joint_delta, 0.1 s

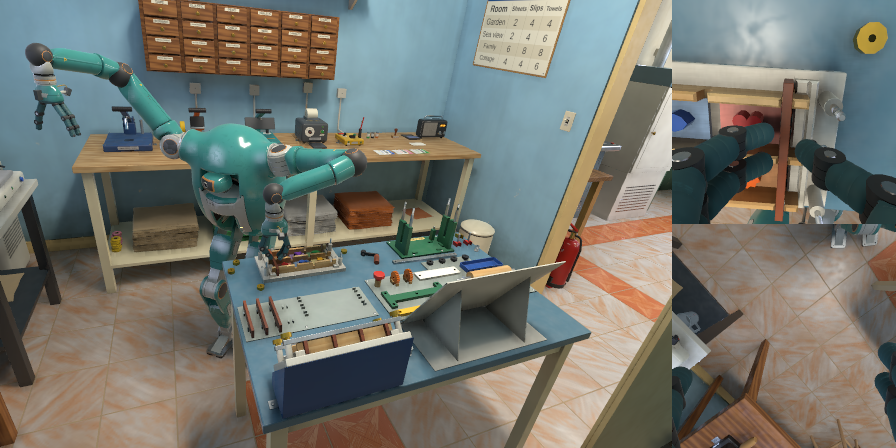R joints 29 144 -8 79 -38 100 85, 373 -481 407, 0 0 -100, 0 100 0, 126, tips 0 -75 146, 12 74 147, -12 74 147. L joints 99 99 -86 132 -86 75 1, 360 323 76, -3 2 -100, 59 -81 -4, 15, tips 0 17 145, 12 -15 147, -12 -15 146. Torso joints 421. Base. Camera 1453 743 805, -88 -17 -45, -24 97 9

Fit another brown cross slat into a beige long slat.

R499500501499500500500500 L545503510455548540456506t500503500i500497500m500497500
